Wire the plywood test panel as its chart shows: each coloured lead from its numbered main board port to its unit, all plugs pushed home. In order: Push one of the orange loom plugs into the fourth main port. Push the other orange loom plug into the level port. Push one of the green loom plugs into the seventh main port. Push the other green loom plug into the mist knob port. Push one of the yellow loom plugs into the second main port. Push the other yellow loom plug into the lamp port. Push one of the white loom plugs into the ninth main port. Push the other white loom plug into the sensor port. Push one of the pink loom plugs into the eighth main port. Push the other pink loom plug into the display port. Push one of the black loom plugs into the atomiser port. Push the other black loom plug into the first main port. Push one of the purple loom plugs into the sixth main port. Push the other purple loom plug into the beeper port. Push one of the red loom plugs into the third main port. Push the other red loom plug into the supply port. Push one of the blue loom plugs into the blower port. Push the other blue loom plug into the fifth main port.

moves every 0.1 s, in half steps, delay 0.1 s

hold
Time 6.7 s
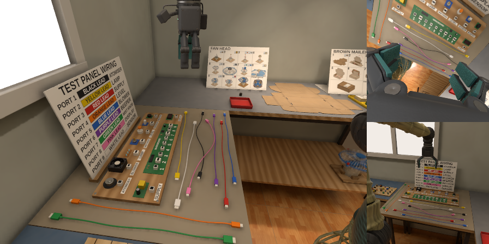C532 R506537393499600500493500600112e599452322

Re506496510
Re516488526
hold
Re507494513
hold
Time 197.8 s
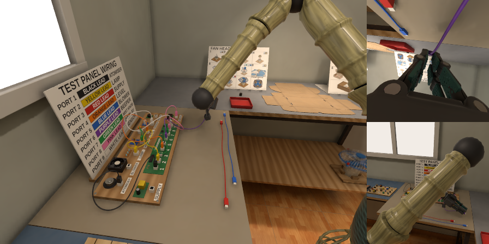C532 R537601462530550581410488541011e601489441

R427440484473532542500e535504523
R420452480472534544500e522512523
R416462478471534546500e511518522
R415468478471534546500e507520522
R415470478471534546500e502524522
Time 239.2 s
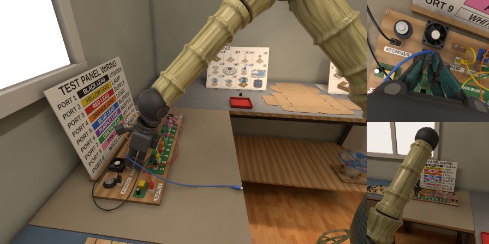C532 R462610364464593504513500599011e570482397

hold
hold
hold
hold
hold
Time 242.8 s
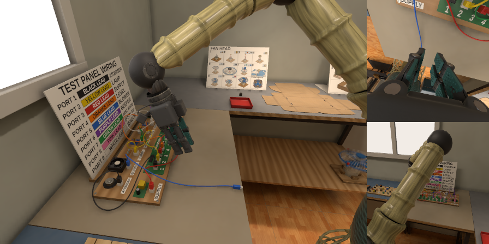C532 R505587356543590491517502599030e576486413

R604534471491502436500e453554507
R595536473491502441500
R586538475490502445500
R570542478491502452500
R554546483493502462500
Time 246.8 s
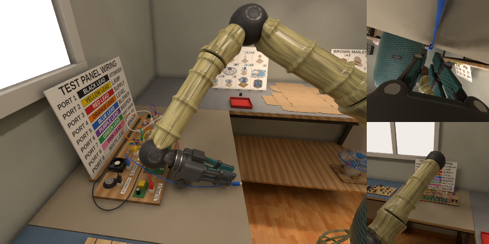C532 R535611349593536499501500600016e552513408

R501516498500498500500
R502510501
R500504500
hold
R501500498500500500484
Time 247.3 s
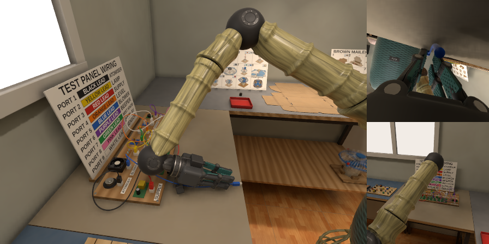C532 R534614349593536501498500600016e550515407

hold
hold
hold
hold
hold
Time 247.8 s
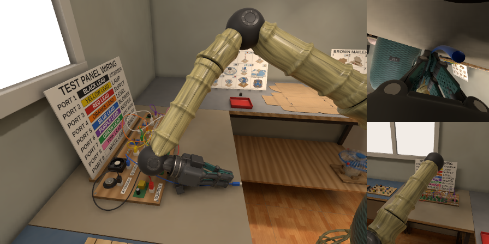C532 R534614349593536501498500600002e550515406

R497480501502502501500e508492506
R495464504504504500500
R496470503513512500500
R498486499525522500500
R496492495534528500500
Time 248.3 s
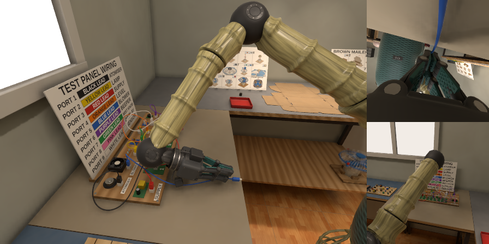C532 R534609350593536498505492600002e552511407

R496492495538530500500
R495492497543534500500e513462475
R494494499545536501500e516460474
R493494501545536501500
R493494501545536501500
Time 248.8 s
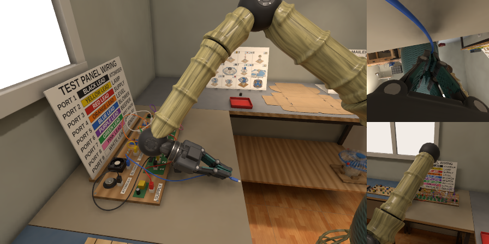C532 R532607349590540483535456583002e555501400

R491496500546536502500
R490500502546538502500
R489502503545538501500e515462458
R488502505545536501500e513466457
R488504505546536499500
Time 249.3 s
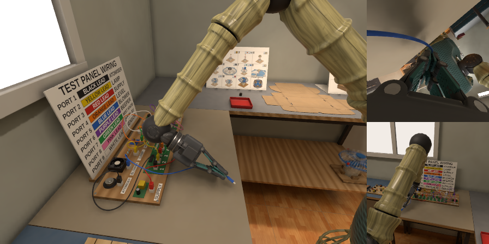C532 R530607350581550471558429540002e560490389

R490506506547536500500
R489506508546536502500
R487504507546536502500
R487506507545536501500
R489508508545536501500
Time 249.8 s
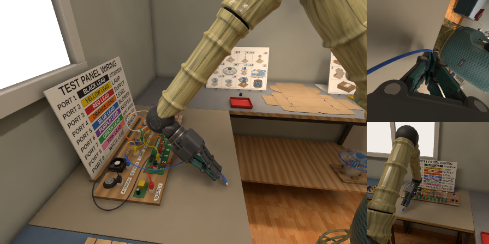C532 R526609351570564469563424485002e563481372

R491508509542532502500
R492508507538530502500e508490438
R492510507531524501500
R493512510522518500514
R495508504512510499500
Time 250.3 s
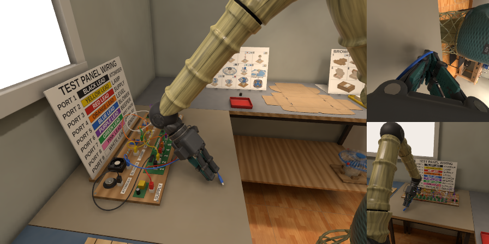C532 R524611354562574475553437444002e565478354

hold
R500500500502500501500
hold
R496500495
R489500490
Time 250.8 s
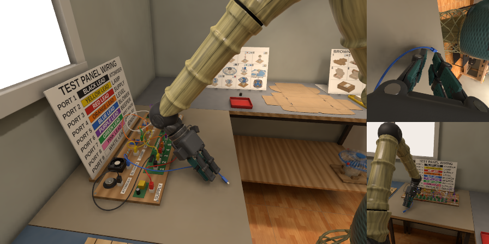C532 R523612354561575475551439440016e565478351

R482498486
R481494485
R488474489
R496458495
R501466498
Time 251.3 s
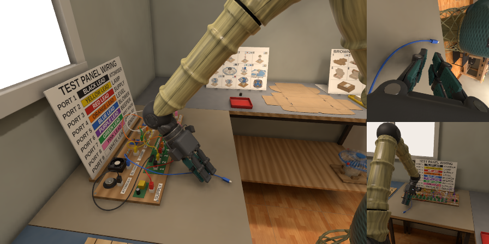C532 R519608351561575475551439440016e564479349

hold
hold
hold
R500498500
hold
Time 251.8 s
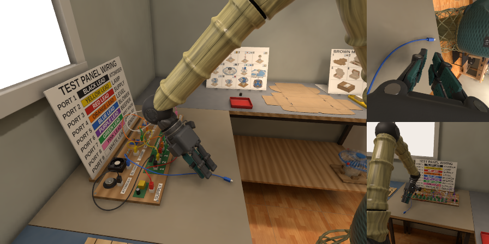C532 R520606351561575475551439440016e567476349

hold
hold
hold
hold
hold
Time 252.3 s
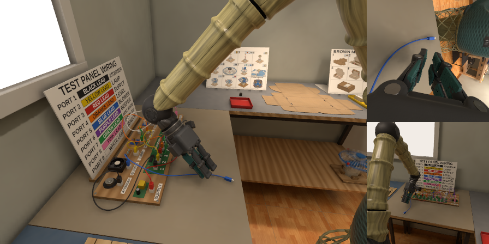C532 R519606351561575475551439440016e567476349

hold
hold
hold
hold
hold
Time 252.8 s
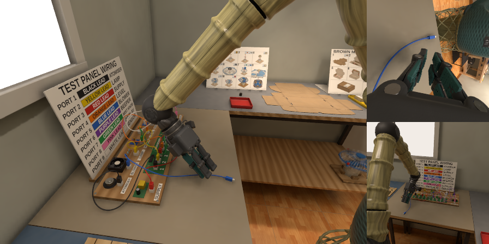C532 R519606351561575475551439440016e567476349

hold
hold
hold
R505500498486490504515
R511500497471482507500
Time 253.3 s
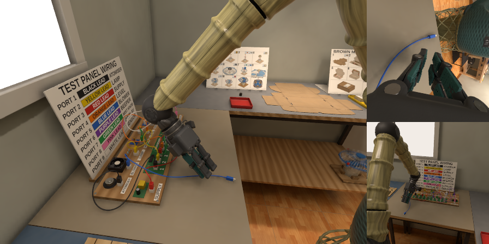C532 R520606351561575475552438441016e567476349

R515498501461476509500
R516498499458472512500
R517498498453470511500e507506608
R519498499451468512500
R519498503448468513500
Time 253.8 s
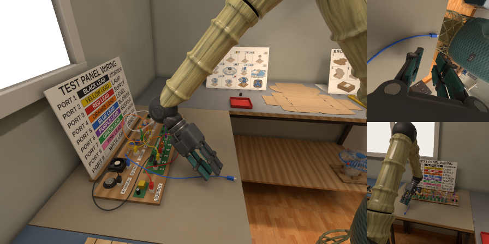C532 R524605350562569463569429484031e568476371

R519498503448468513500
R519500503449468511500
R520502506449468511500
R517502507448468513500
R517502507448468513500
